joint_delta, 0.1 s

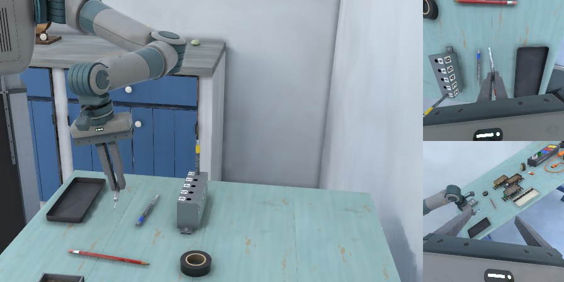R joints 62 39 -32 130 -113 88 59, 607 -120 344, 58 54 -61, 34 -84 -42, 128. L joints 75 31 -79 87 -110 101 -151, 673 223 71, 2 19 -98, -42 -89 -18, 9. Torso joints 716. Camera 1705 -50 613, -83 41 -38, 44 90 2

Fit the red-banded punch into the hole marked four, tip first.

L505500495499503499499491
